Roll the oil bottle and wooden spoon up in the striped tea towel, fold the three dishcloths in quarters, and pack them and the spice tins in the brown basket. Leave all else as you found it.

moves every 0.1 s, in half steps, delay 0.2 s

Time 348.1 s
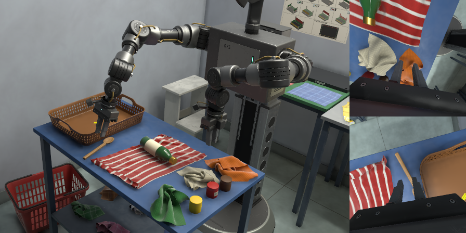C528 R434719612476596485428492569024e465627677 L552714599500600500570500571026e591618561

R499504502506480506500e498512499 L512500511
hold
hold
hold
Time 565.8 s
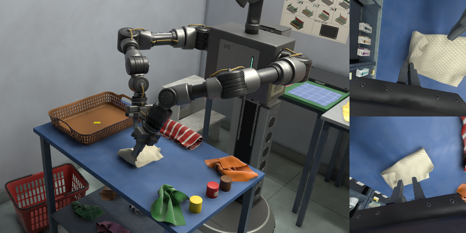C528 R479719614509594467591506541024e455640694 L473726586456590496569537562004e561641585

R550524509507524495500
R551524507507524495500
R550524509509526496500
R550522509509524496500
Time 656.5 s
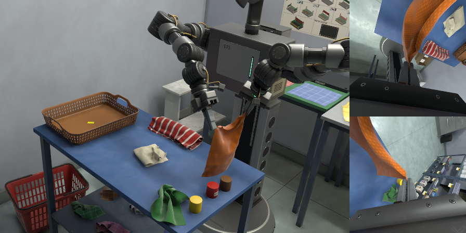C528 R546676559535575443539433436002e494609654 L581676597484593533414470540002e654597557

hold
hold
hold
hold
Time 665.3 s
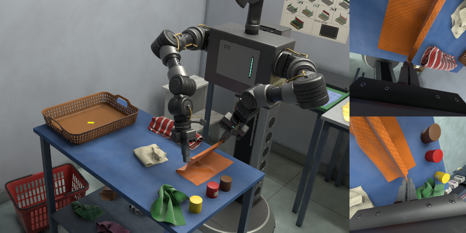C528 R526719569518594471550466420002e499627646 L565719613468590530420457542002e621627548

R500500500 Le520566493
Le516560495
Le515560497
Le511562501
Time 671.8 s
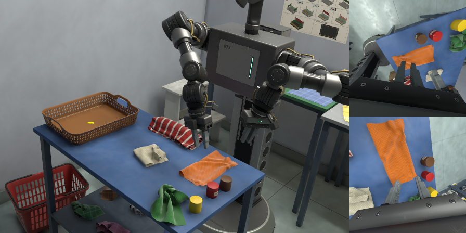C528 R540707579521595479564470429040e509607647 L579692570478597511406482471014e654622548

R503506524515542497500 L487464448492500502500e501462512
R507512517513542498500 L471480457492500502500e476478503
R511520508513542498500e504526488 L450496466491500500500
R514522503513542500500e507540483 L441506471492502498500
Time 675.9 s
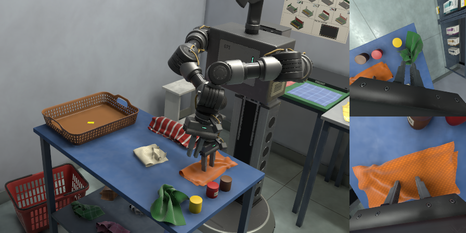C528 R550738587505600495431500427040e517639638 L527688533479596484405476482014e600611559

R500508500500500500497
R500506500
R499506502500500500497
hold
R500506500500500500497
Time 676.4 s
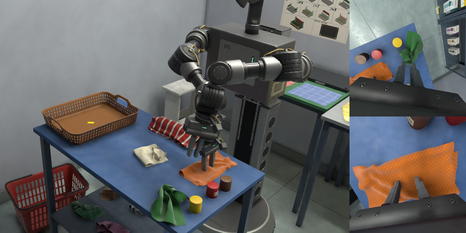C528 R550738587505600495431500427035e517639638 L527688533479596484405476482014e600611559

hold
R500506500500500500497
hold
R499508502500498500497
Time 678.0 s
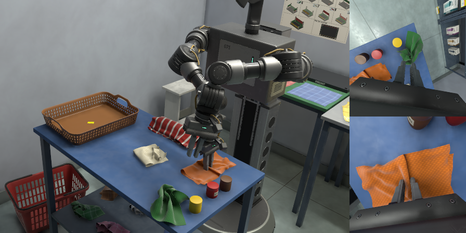C528 R550738587505600495431500427014e518639638 L527688533479596484405476482014e600611559

hold
R499506502500500500497
hold
hold
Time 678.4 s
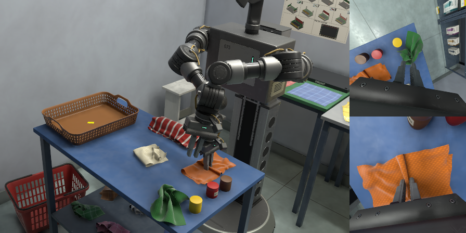C528 R550738587505600495431500427011e518639638 L527688533479596484405476482014e600611559

hold
R500508500
hold
R500506500
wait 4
R500508500
hold
hold
R500506500
hold
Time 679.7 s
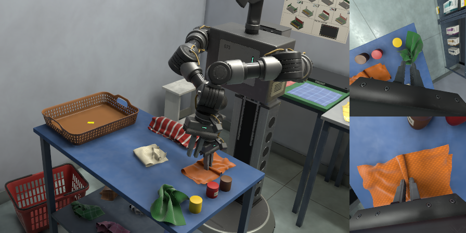C528 R550738587505600495431500427011e518639638 L527688533479596484405476482014e600611559

hold
R500502500500500500495
R500504500500500500495e497510501
R500504500501500498495
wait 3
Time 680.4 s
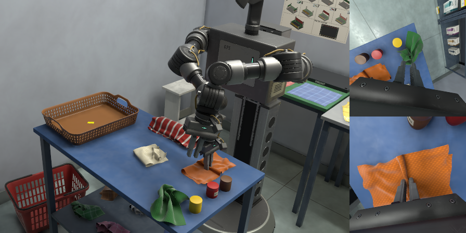C528 R550738587505600495431500427009e517640638 L527688533479596484405476482014e600611559

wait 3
R501490503
R501476503
R500468500499500502500
R500466500
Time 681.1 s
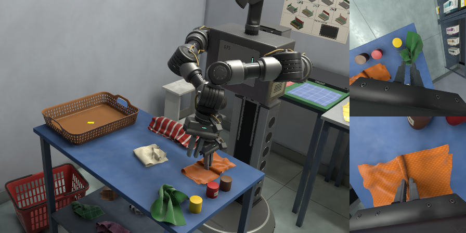C528 R550737588505600495431500427008e517640638 L527688532479596484405476482014e600611559

R499462502
R499456502
R499454502
R499454502
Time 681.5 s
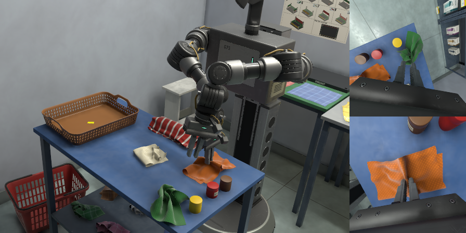C528 R550729588504600495431499427008e516634638 L527688532479596484405476482014e600611559

R499454502
R499454502
R499454502
R499454502
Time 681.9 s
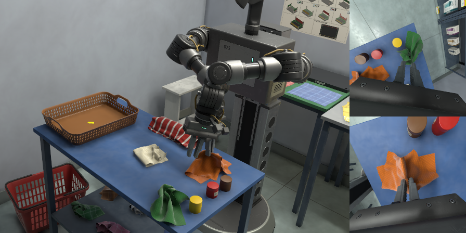C528 R550719588505600495431499427008e515627640 L527688532479596484405476482014e600611559

R499454502
R499454502
R495456504
R490460506
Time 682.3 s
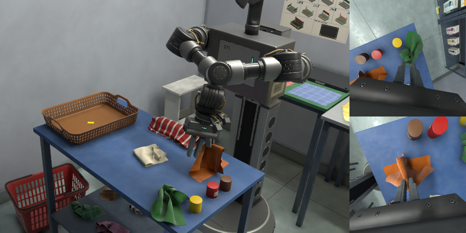C528 R549709588505600495431499427008e514620641 L527688532479596484405476482014e600611559

R486460506
R486462506
R491476504
R499492502 L500500500
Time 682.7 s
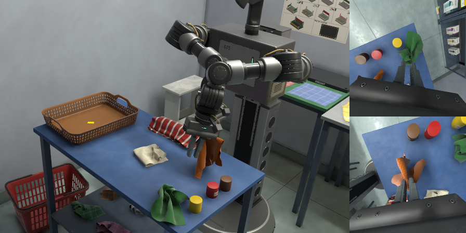C528 R548700589505600495431499427008e513614643 L527688532479596484405476482014e600611559

hold
hold
hold
hold
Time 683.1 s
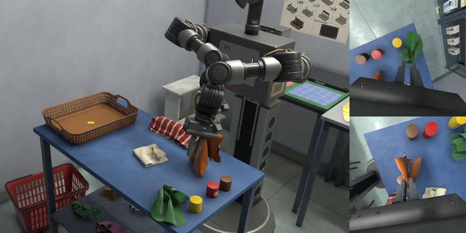C528 R547697589505600495431500427008e512612644 L527688532479596484405476482014e600611559

hold
hold
hold
hold
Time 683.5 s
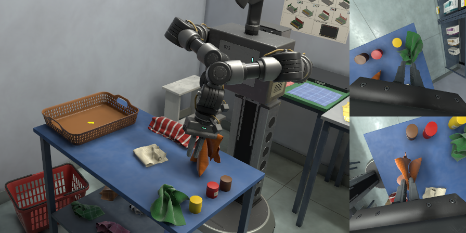C528 R547697589505600495431500427008e512612644 L527688532479596484405476482014e600611559

hold
hold
hold
hold
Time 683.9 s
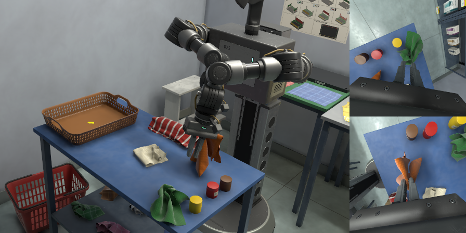C528 R547697589505600495431500427008e512612644 L527688532479596484405476482014e600611559

hold
hold
hold
hold
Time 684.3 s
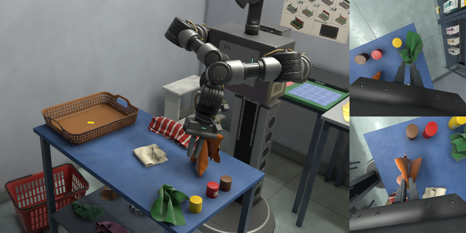C528 R547697589505600495431500427008e512612644 L527688532479596484405476482014e600611559

R467498507496500503500
R433494514493500505500
R420492518490500506500
R419494520489500508500
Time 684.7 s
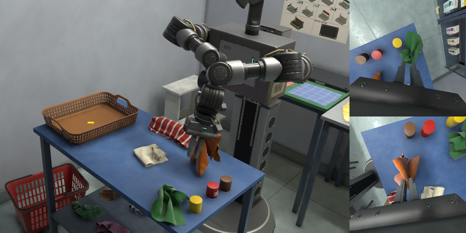C528 R542697590503600493431497427008e510612645 L527688532479596484405476482014e600611559

R422494519491500509500
R423492517493500510500
R423494516493500510500
R423494516490500510500
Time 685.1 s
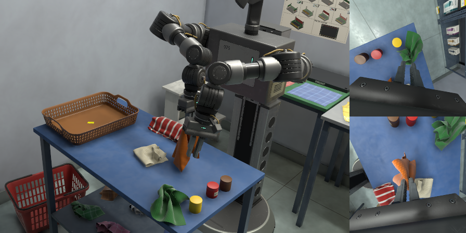C528 R525696594497599486432488428008e497609653 L526688533479596484405476482014e600611559

R423496513490502510500
R426500508492502511500
R427502504492500511500
R430502503492500511500
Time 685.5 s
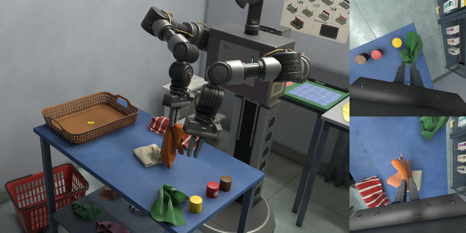C528 R508695597490597479433478429008e487607661 L527688533479596484405476482014e600611559

R429500505492502511500
R428500507492502511500
R426502506492500511500
R429502505492500511500
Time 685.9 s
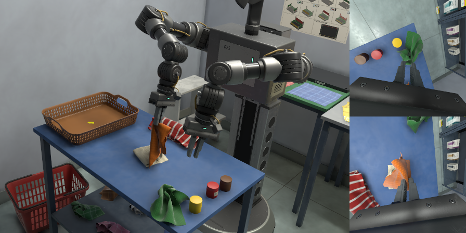C528 R490695598481594472435467432008e479608668 L527688532479596484405476482014e600611559

R427502504492502511500
R427500504492502511500
R427500504492500511500
R427502504491500513500e478502524
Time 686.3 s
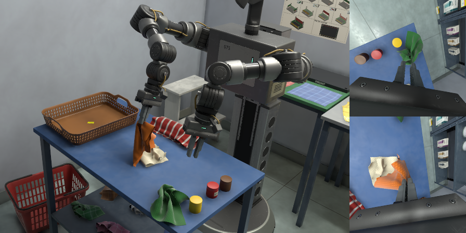C528 R477696599474591468437459434003e474609673 L527688532479596484405476482014e600611559

R426502506491502513500
R432502504492502511500
R434508501492500511500
R437512495489500512500
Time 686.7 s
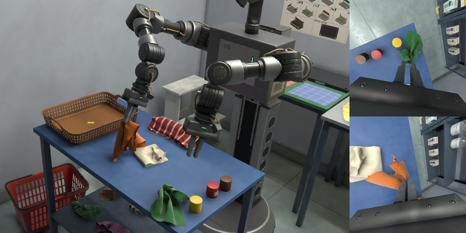C528 R461696600466586462441449437003e469610679 L527688532479596484405476482014e600611559

R439514495487500511500
R439512495487500511500
R441512496487500511500
R441514496487500511500
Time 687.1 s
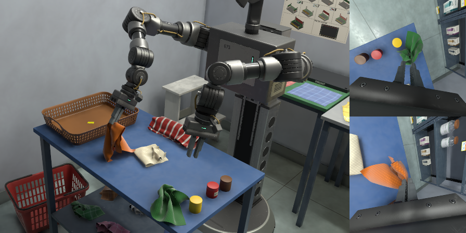C528 R447699599459580456446439442003e465614683 L527688532479596484405476482014e600611559

R440514493487500511500
R442512494488500509500
R465508497492500507500e488524514
Re494514508
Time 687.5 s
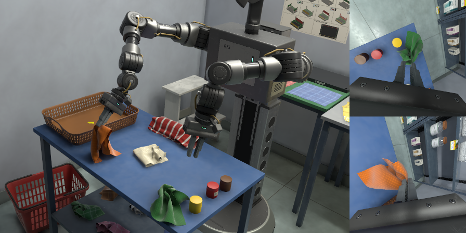C528 R434702598452572449451430448003e461620687 L527688532479596484405476482014e600611559

hold
hold
hold
hold
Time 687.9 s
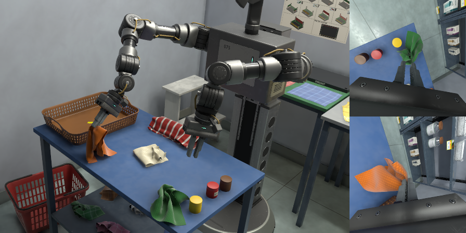C528 R431702598451569447453428449003e459623689 L527688532479596484405476482014e600611559

hold
R500500500
hold
hold
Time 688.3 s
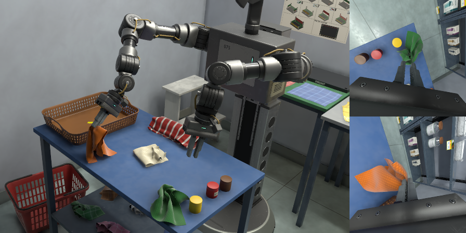C528 R431702598451569447453428449003e459623689 L527688532479596484405476482014e600611559

hold
hold
hold
hold
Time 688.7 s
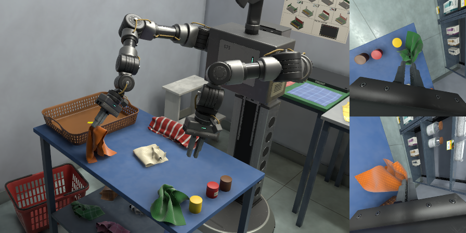C528 R431702598451569447453428449003e459623689 L527688532479596484405476482014e600611559

hold
hold
hold
hold
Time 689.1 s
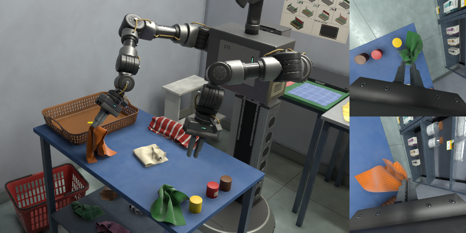C528 R431702598451569447453428449003e459623689 L527688532479596484405476482014e600611559

hold
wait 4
R510476503506500494500 L514494508509494505514
R518452505508500489500 L528490515517486511500
R524440506509500487500 L536488517520484513500
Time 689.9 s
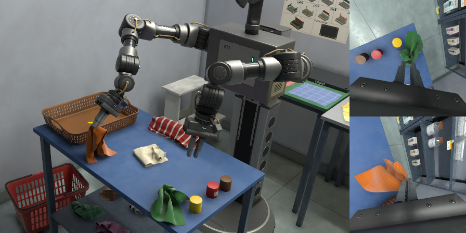C528 R431702598451570448452429449003e459623689 L527688533479597485405476481014e600611559

R524440506511498488500 L537488515522484514500
R520442504512498486500 L533488515522484514500
R518446505510500485500 L529490518523484512500
R520444506510500485500 L531490519524484511500
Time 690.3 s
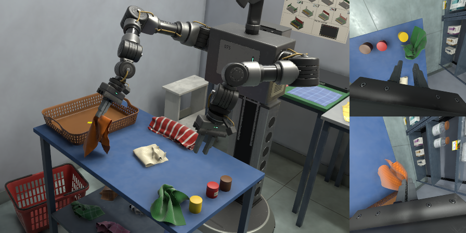C528 R436689599459578453446437444003e461615690 L534685536470595496411471466028e613612553

R524444506509498487500 L534488516524486511500
R539454503509498487500 L534488516524486511500
R555466500509498487500 L533488518524484511500
R562474499508498486500 L533490518524486511500
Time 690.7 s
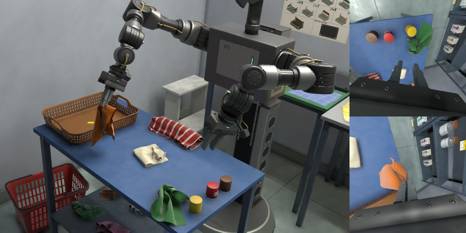C528 R441678600468585458441447439003e465607689 L541683540462592508418471451028e626616550

R562474499508498486500 L532490517525488509500
R562472499508498486500 L525492518522490510500
R562470499509498484500 L516498520519494510500
R562472499509498484500 L512500520518496512500
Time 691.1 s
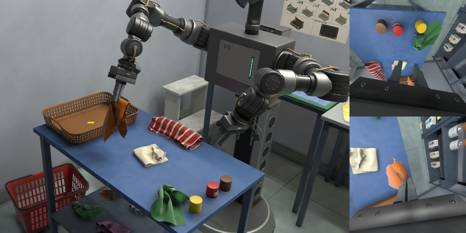C528 R454672600477590463437457435003e468601687 L548681543454587520426475438028e638620548

R560474498508498486500 L512500520518498512500
R563472497508498486500 L512500520518498509500
R562474499508498486500 L512500520518496509500
R561484501507498488500 L512500520518496512500
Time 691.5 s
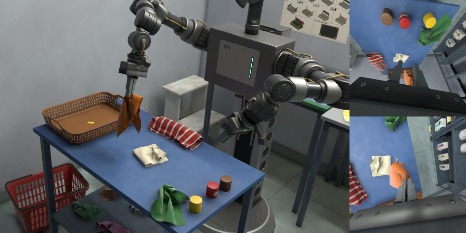C528 R467666599488594468434468432003e473597684 L551681548446579530430478432028e647626547

R555494503505498491500 L514500521518498512500
R555500503505500491500 L514500521519498510500
R555500503506500492500 L512500520519498510500
R555500503506498492500 L512500520519498510500
